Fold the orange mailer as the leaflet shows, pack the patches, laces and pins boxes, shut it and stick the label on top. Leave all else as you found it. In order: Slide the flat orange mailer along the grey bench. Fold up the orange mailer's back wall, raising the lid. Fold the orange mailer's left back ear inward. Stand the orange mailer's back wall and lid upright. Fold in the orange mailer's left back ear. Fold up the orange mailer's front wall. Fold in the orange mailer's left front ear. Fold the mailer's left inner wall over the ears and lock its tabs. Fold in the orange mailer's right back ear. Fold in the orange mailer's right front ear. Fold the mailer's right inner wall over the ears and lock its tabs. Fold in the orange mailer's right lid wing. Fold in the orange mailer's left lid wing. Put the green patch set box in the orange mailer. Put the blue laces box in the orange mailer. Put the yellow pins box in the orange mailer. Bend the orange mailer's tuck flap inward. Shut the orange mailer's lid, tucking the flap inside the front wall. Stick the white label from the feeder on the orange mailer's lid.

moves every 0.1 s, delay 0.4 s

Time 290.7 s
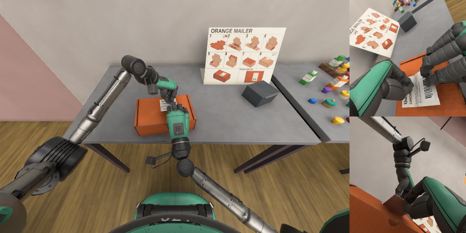C552 R496586331486537592495407537000t515539624i521551626m504552625r487547621l473549609e575601230 L494593347501600502412502453000t513456623i521450625m504451625r487450622l472447609e422579279 E500543

Rt500492500i500513501r500511500l499510500
Rt500493500i501508498l500506500
Rt500495500i501502499m500502500r500506501l500507500
Rt500497500
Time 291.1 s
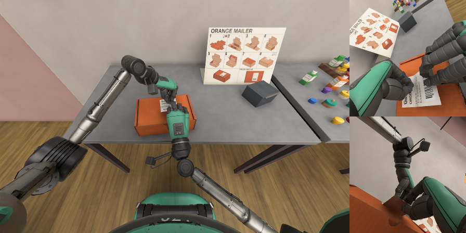C552 R496586330486537592495407537001t515536624i520550626m504554625r487550621l473552609e575601230 L494593347501600502412502453000t513456623i521450625m504451625r487450622l472447609e422579279 E500543

hold
Rt500500501i500500501r500501500
Rt500501501
R500500500t499502500
